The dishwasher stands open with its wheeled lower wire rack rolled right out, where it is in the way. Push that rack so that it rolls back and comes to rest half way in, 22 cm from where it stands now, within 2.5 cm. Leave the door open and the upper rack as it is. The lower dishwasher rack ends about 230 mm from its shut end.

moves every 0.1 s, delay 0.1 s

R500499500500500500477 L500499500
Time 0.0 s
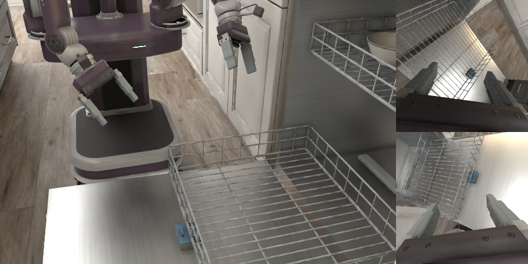C533 R448630476561573470430532436094e403522513 L531614507522573435439459432094e501506557

R502504499499498500500
R506512497496496500468
R511522494494493499500
R515530493492490499476
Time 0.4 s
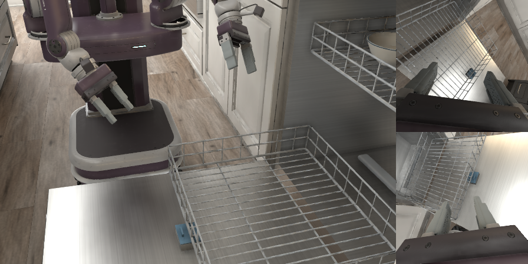C533 R450634475562572470433529432047e404524511 L531614507522573435439459432094e501506557

R518536492490487498500
R521540491488486498477
R522542492488486498500
R522542493488486499500
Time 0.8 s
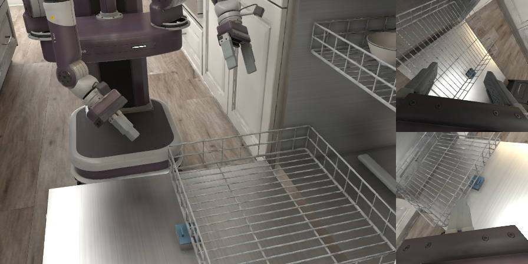C533 R459650471569567473448520417000e410541503 L531614507522573435439459432094e501506557

R523542495488486499500
R524541496488485498500
R523538498489487498500
R521533500491490499500
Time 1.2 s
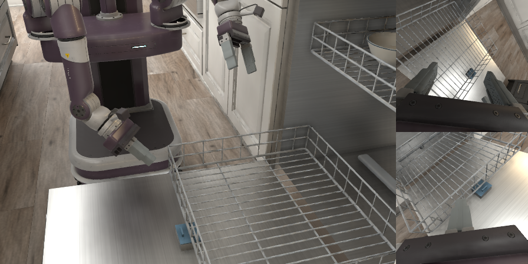C533 R469668469576562478467506406000e416562497 L531614507522573435439459432094e501506557

R517525502494494499500 L499499501
R512518502
R508510502
hold
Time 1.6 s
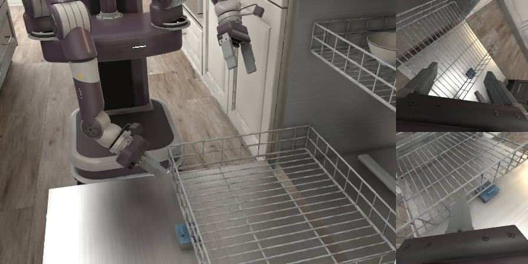C533 R476678469578559479474500403000e420576497 L531614507522573435439459432094e501506557

hold
hold
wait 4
R506499501500499500500
R513499503500498500500
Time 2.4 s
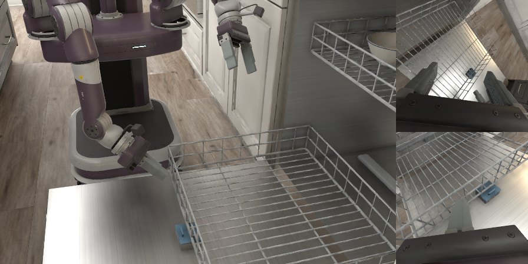C533 R476678470578559479474500403000e420577497 L531614507522573435439459432094e501506557

R518500505500498500500
R520499505499497500500
R524499507499497500500
R528498508500496499500
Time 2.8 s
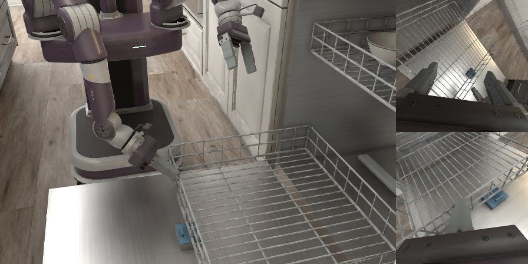C533 R484678471578560482478500403000e424578499 L531614507522573435439459432094e501506557

R534499510500495498500
R538499511500495498500
R542499512500495499500
R543499512500494499500
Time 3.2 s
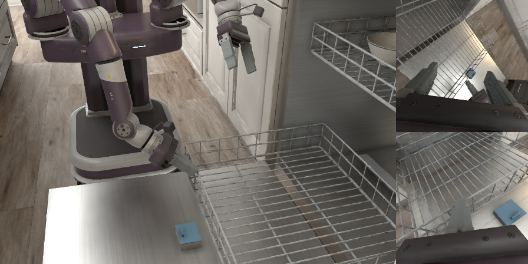C533 R499678475580558487484500401000e431581502 L531614507522573435439459432094e501506557

R544499512500494498500
R543499512500495498500
R542499512500495498500
R539499511500495498500
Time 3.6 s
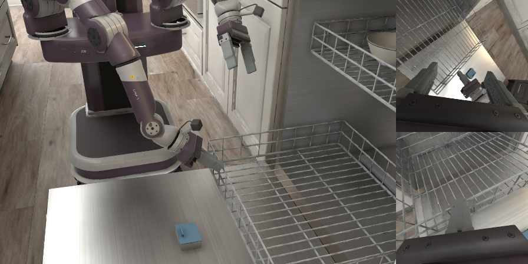C533 R518678480582557494492500400000e439587506 L531614507522573435439459432094e501506557

R534499509500496499500
R529499508499497499500
R524499506499498498500
R519499505
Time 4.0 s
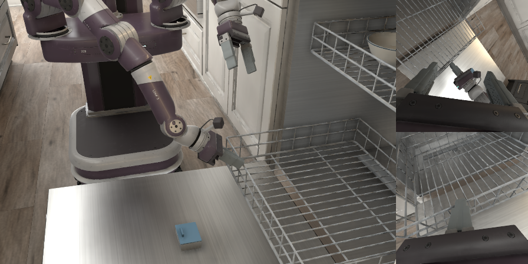C533 R532678483583555498498500400000e445593509 L531614507522573435439459432094e501506557

R513499503500499499500
R508499502
R504499501
hold
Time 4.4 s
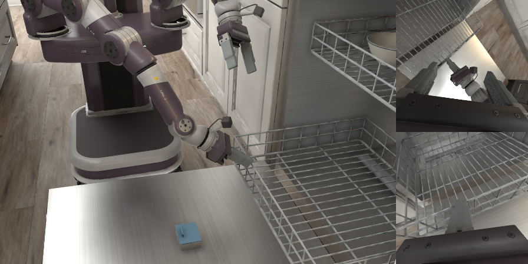C533 R537679485584555499499500400000e447597510 L531614507522573435439459432094e501506557

hold
hold
R493497498
R484494496500500500533
R475489494
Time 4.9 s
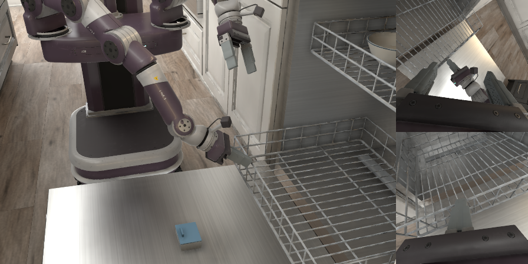C533 R535678484584554499499500400000e447597510 L531614507522573435439458432094e501506557

R469484492500499500540
R466477490500500500533
R466472491500500500540
R471469493500499500528
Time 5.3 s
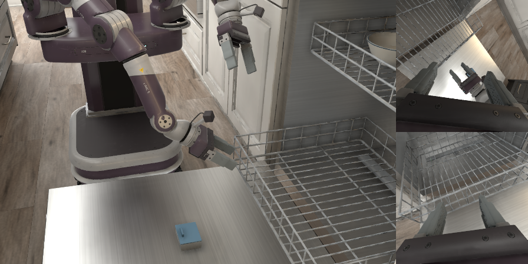C533 R523671481584554499499499400081e443585506 L531614507522573435439458432094e501506557

R476471494
R483476496
R489483498
R494490499
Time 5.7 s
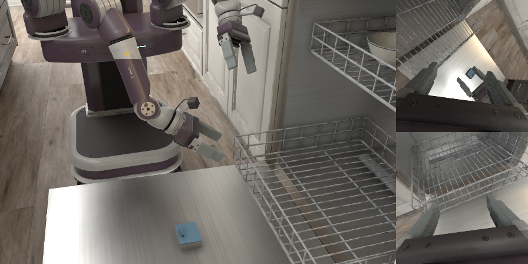C533 R514660479584554499500499400094e437571504 L531614507522573435439458432094e501506557

hold
hold
hold
hold
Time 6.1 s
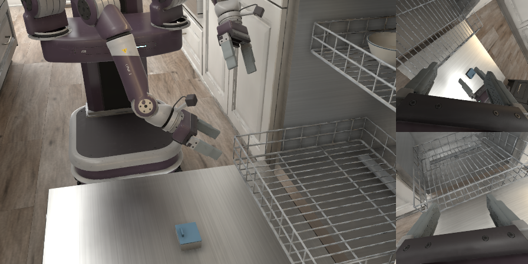C533 R513659479584554500500500400094e436568503 L531614507522573435439459432094e501506557

hold
hold
hold
hold
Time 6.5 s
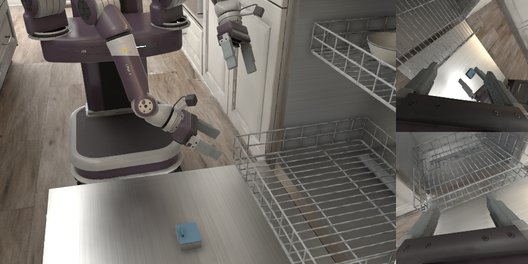C533 R513658479584554500500500400094e436568503 L531614507522573435439459432094e501506557

hold
hold
hold
hold
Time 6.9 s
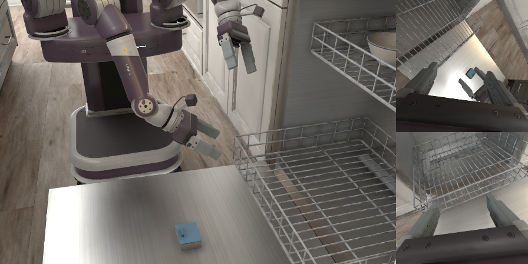C533 R513658479584554500500500400094e436568503 L531614507522573435439459432094e501506557

done
